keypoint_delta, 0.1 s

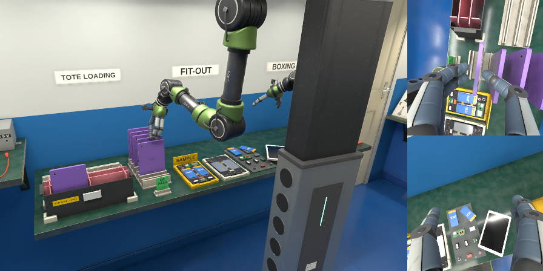R 365 424 1561, -20 76 62, 97 5 25, 126, tips 0 -75 146, 12 74 147, -12 74 147. L -216 490 1212, -23 93 -30, -51 15 85, 23, tips 0 21 145, 12 -19 146, -12 -19 147. Base. Camera 1542, 1 37 93, 100 -3 0

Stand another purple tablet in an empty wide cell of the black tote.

R500500500 L499503500503500496498501503t500499499i500501499m500501499 B500500500
